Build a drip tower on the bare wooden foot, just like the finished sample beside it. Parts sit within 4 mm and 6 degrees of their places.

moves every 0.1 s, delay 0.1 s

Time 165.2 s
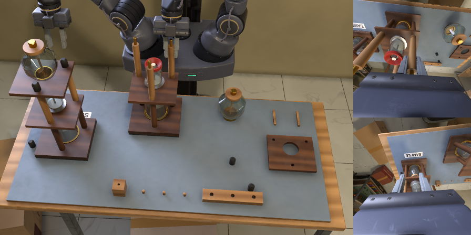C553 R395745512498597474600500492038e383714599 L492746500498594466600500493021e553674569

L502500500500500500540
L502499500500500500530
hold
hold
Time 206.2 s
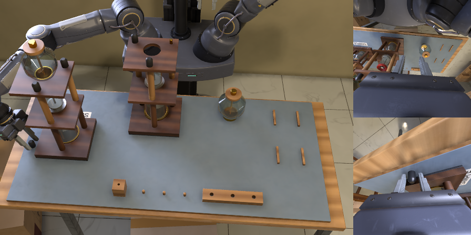C553 R365817459546587479541500591034e371765543 L522725537498597474600500492038e599691550

hold
hold
R501498501500500500466
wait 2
R501499500
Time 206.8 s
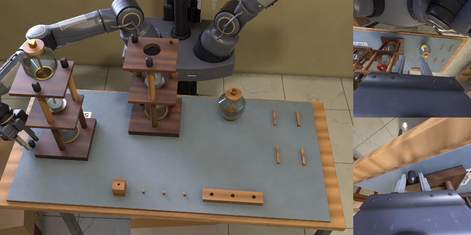C553 R365817459546587479541500591022e371765543 L522725537498597474600500492038e599691550

hold
hold
R501498501
R501490501
R501479501
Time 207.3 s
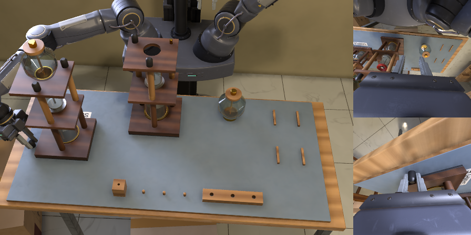C553 R365817459546587479541500591021e371764543 L522725537498597474600500492038e599691550

R501466503
R501457505
R500450509
R500447513
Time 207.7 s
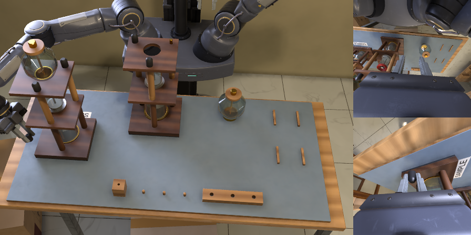C553 R365802460545587479541501591021e370756544 L522725537498597474600500492038e599691550

R501446518
R501447521
R502449525
R504451528
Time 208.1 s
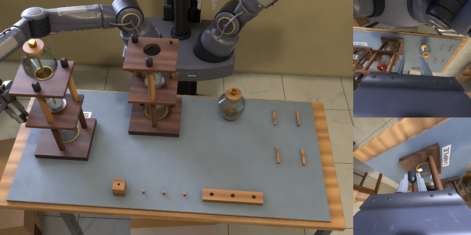C553 R365780467545587479541501591021e369745551 L522725537498597474600500492038e599691550

R506453531
R507453533
R510455534
R513458535e506472531
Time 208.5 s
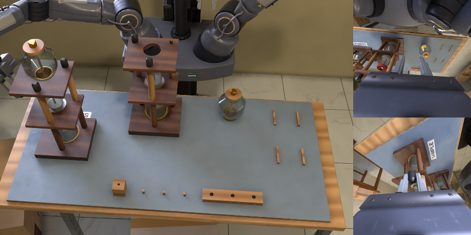C553 R367761480545587479541501591021e369734562 L522725537498597474600500492038e599691550

R517459537e509467534
R521461537501500500500
R525463535
R529465535e516473535
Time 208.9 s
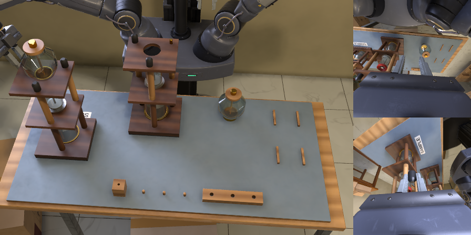C553 R372747493545587479541500591021e372724573 L522725537498597474600500492038e599691550

R534469533e521470535
R539470531
R543474526
R546476523500499500500
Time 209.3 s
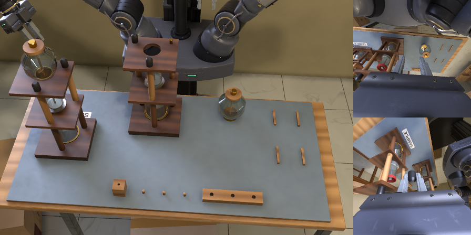C553 R388732508545587479541500591021e381712590 L523725537498597474600500492038e599691550

R550479519
R551482515
R553484511e508494510
R554485508e506495505
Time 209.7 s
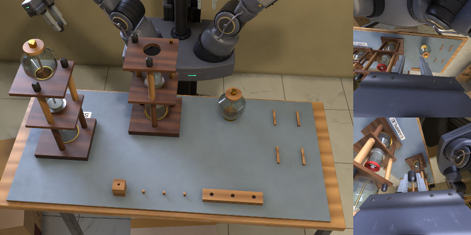C553 R408724515544587480541500591021e387707597 L523725537498597474600500492038e599691550

R554488504e506493500
R555490501e508490497
R556490498e509487493
R557491496e510485489
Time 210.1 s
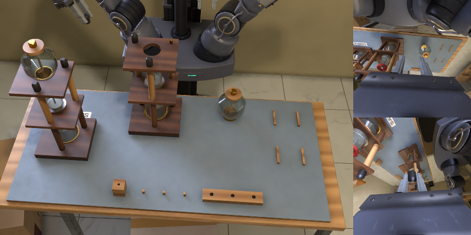C553 R428720517544587480541500591021e389704597 L523725537498597474600500492038e599691550

R556493493
R555494491499500499500
R555495489
R555495488
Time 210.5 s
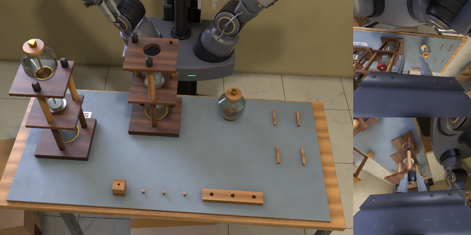C553 R454717514544587480541500591021e397694590 L523725537498597474600500492038e599691550

R554497486
R554498485
R551499484
R546500484
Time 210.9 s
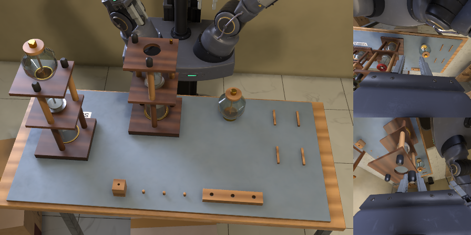C553 R476717508544587480541500591021e409685581 L523725537498597474600500492038e599691550

R539503485
R532506488
R522509491
R513512495500500499500
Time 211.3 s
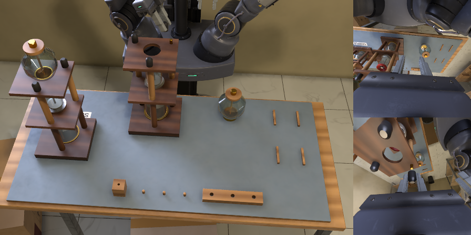C553 R492719503545587480541500591021e419680575 L523726537498597474600500492038e599691550

R506511498
R501508500
R499504501
R499502500
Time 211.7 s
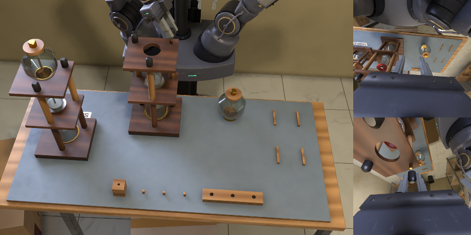C553 R494723502545587480541500591021e419679575 L523725537498597474600500492038e599691550

hold
hold
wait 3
R499500502
R498500502
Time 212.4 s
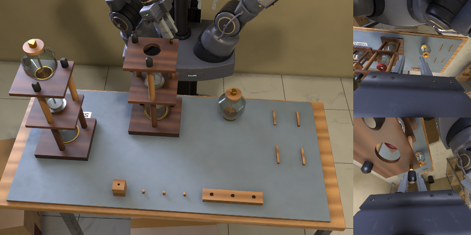C553 R494723501545587480541500591021e419679575 L523725537498597474600500492038e599691550

hold
hold
hold
R500502500
R500505499
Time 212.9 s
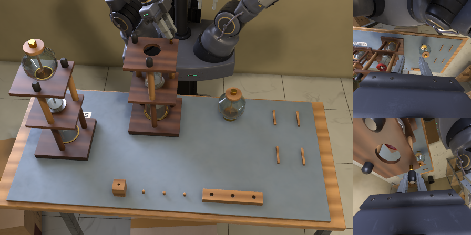C553 R493724502545587480541500591021e419679575 L523725537498597474600500492038e599691550

R500506499
R500504500
R500504501
R500504501
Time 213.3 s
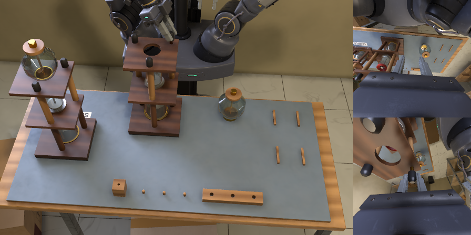C553 R494726501545587480541500591021e419679575 L523725537498597474600500492038e599691550

R500506501
R500507501
R500508501
R500507501
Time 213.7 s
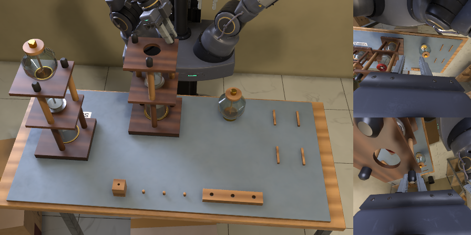C553 R494729501545587480541500591021e419679575 L523725537498597474600500492038e599691550

R500505501
hold
hold
R499500501500500500517
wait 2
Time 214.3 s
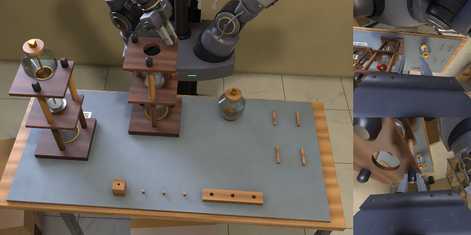C553 R493730501545587480541500591021e419680575 L523726537498597474600500492038e599691550

hold
hold
hold
R497492502
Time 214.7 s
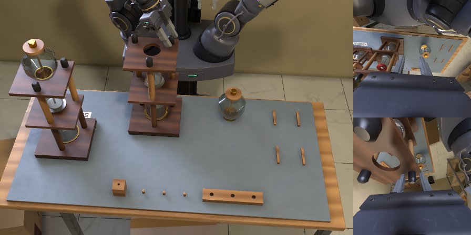C553 R493730501545587480541500591038e419680575 L523726537498597474600500492038e599691550

R490479505
R484469508
R481465510
R485472508
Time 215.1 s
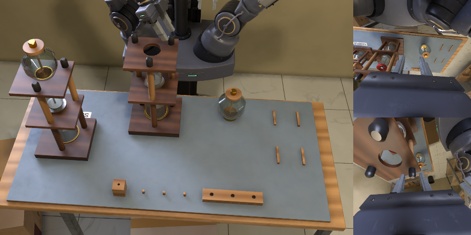C553 R490723503545587480541500591038e416681577 L523725537498597474600500492038e599691550

R493485504
hold
R500500501
hold
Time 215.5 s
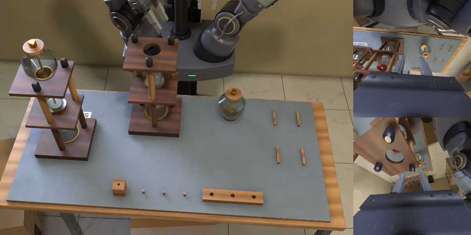C553 R486716505545587480541500591038e414682578 L523725537498597474600500492038e599691550

R507502500500503500540 L507502500
R521505497500507501540 L521506499e518513502
R536509495501512503540 L537510497e531524505
R546511493502516504540 L548512497e538534508
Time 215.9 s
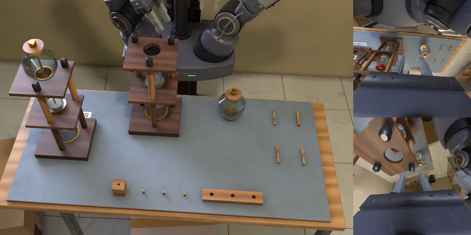C553 R489717504544587478545500589043e416681577 L526727537498597474600500492038e602693550

R549513492503518504540 L553513497e540541509
R549516494503518503538e545489483 L554514496e538545513
R545521496502518503500 L552514496e534543533
R541527498502518503500 L550514496e526538557
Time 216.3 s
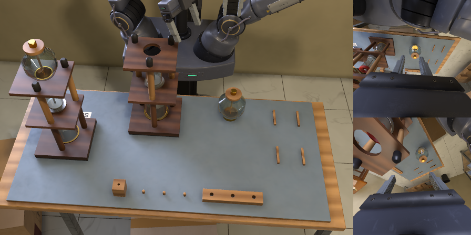C553 R511723501531591471567500574106e436675569 L550733535497597474600501492038e622715558

R537531499503517502500 L549512497e516533572
R536537501504517501500 L551513497e507532572
R534540501504517502500 L552513496e500530566
R532543501503518502500 L551514496e495526554
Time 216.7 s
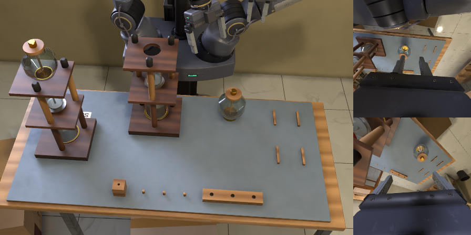C553 R527737501520593469584500555110e456674565 L571739534497597474600501492038e626728586

R531544500503518501500 L549513496e493522543
R528544500504517501500 L542511496e491514533
R525545500504516501500 L535509497e489508529
R522544499504516500500 L528507497e489502523
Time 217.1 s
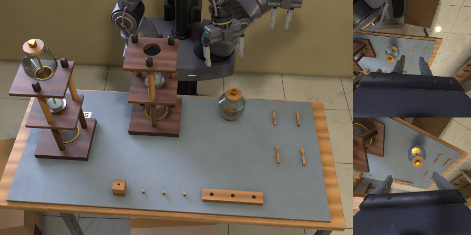C553 R540756501509595471595500532110e476679562 L591744532497597475600501492038e622735602

R517540498503514500500 L519504498e491499516
R511535496503512500500 L509502499
R506529496502509500500
R502521495501505500500
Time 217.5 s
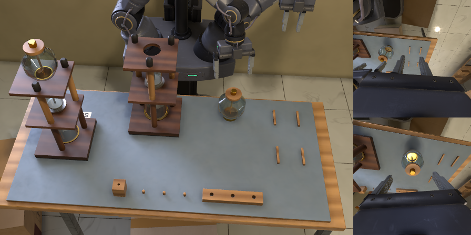C553 R547773500503596474599500512110e489685559 L598746532498597474600500492038e620735606

R500513497 L498499500
R499506499
hold
hold
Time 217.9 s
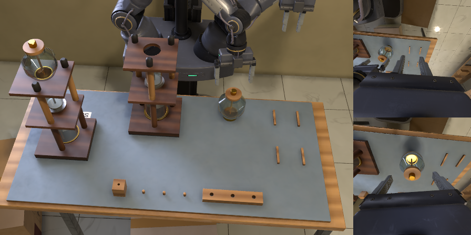C553 R548778498502597474600500510110e491686558 L598746532498597474600500492038e620735606

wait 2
L498499500
L497499500
R498499500
hold
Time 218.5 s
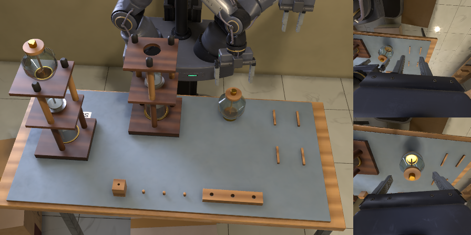C553 R548778498502597474599500510110e491686558 L597746532498597474600500492038e620735606

hold
R499500500
R499503499
R499512497
R499521496
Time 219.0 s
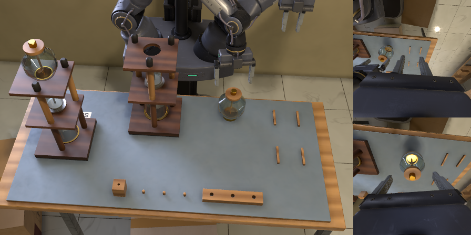C553 R547779498502597474599500510110e492687557 L597746532498597474600500492038e620735606

R499527494
R500528493500500499500
R500528492
R500527493
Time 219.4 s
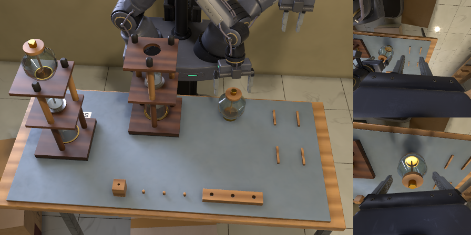C553 R548791495503597474599500510110e497691553 L597746532498597474600500492038e620735606

R500524494
R500520495
R499515496
R499511498
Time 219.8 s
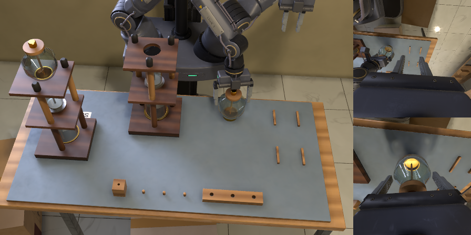C553 R548800492503597474599500510110e501695550 L597746532498597474600500492038e620735606

hold
R499501500
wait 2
R499499500500500500460
R499499500500500500460
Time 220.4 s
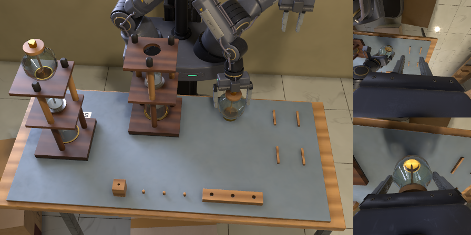C553 R548801492503597474599500510110e501696549 L597746532498597474600500492038e620735606

R499499501500500500460
R499499501500500500460
R499500501500500500490
R499500500500500500490
R499496500500500500490
R499487500
